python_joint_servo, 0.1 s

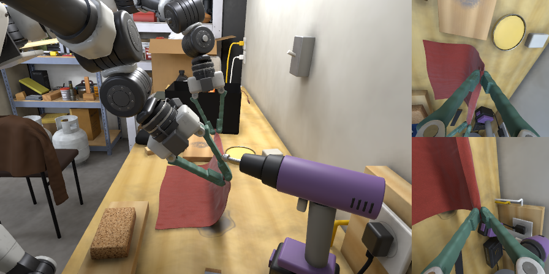R joints 138 13 -120 102 -54 -29 84, 710 -83 1025, 69 7 -72, 72 1 69, 2. L joints 139 23 -118 82 -56 16 66, 706 170 1027, 22 -19 -96, 98 6 21, 2. Torso joints 446. Camera 662 -543 1309, 2 92 -39, 100 -2 2
right.servo_j([2.415, 0.220, -2.098, 1.774, -0.950, -0.512, 1.469])
right.gripper.move(0.002)
left.servo_j([2.426, 0.397, -2.066, 1.435, -0.974, 0.281, 1.145])
left.gripper.move(0.002)
torso.move(0.446)

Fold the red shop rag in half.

right.servo_j([2.415, 0.225, -2.091, 1.780, -0.953, -0.498, 1.473])
right.gripper.move(0.004)
left.servo_j([2.424, 0.404, -2.064, 1.450, -0.973, 0.272, 1.150])
left.gripper.move(0.004)
